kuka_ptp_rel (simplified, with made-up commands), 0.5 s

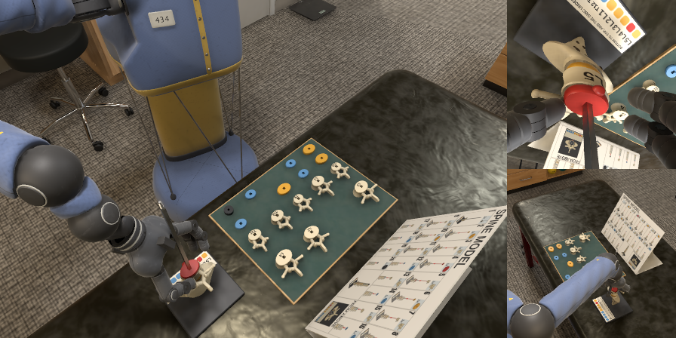R joints 116 50 -124 110 -45 17 6, 774 -202 837, 14 43 -89, -85 51 11, 59, tips 0 -37 169, 15 45 175, -15 45 175. Torso joints 522. Base. Camera 1097 -186 1551, -56 23 -79, 41 91 -3

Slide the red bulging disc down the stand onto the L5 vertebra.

PTP_REL {A1 3.19, A2 4.71, A3 -1.16, A4 6.53, A5 -1.38, A6 -1.44, A7 0.81}
GRIP(71.6)
SET_thumb({thumb_x 0.0, thumb_y -4.4, thumb_z 2.9})
